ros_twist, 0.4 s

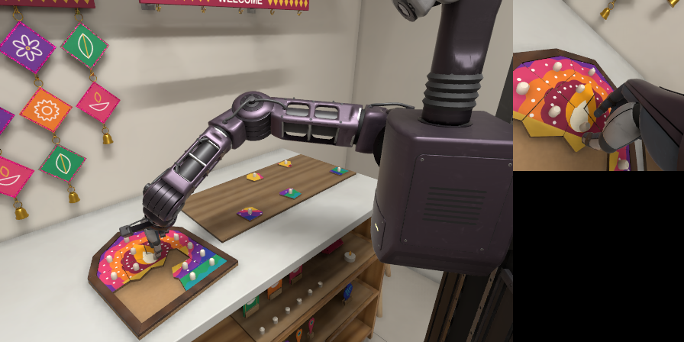R 594 -21 804, 3 -2 -100, 75 -66 4, 15, tips 13 20 105, 13 59 106, 6 36 62, -8 34 55, -18 33 50. Base. Camera 209 484 1255, 23 -89 -40, -97 -24 -3

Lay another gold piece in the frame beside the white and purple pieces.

twist: {linear: {x: -0.062, y: 0.002, z: 0.054}, angular: {x: -0.02, y: -0.01, z: 0.00}}
gripper: {position: 0.015}
thumb: {thumb_x: 0.000, thumb_y: 0.000, thumb_z: 0.000}
index: {index_x: 0.000, index_y: 0.000, index_z: 0.000}
middle: {middle_x: 0.000, middle_y: 0.000, middle_z: 0.000}
ring: {ring_x: 0.000, ring_y: 0.000, ring_z: 0.000}
little: {little_x: 0.000, little_y: 0.000, little_z: 0.000}
cmd_vel: {linear: {x: 0.000, y: 0.000}, angular: {z: 0.000}}
